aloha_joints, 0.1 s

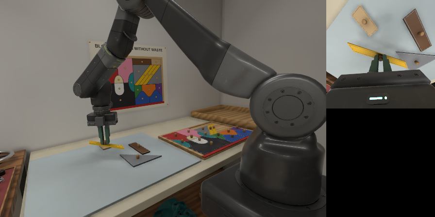R joints -29 56 69 0 54 60, 613 234 875, 0 1 -100, -51 -86 -1, 12. Torso joints 487. Base. Camera -90 387 1128, 83 -53 -18, -55 -84 -4
[-0.507, 0.979, 1.208, 0.007, 0.948, 1.040, 0.11, 0.487, 0.000, 0.000, 0.000]

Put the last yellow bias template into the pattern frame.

[-0.412, 0.937, 1.304, 0.002, 0.903, 1.080, 0.00, 0.487, 0.000, 0.000, 0.000]
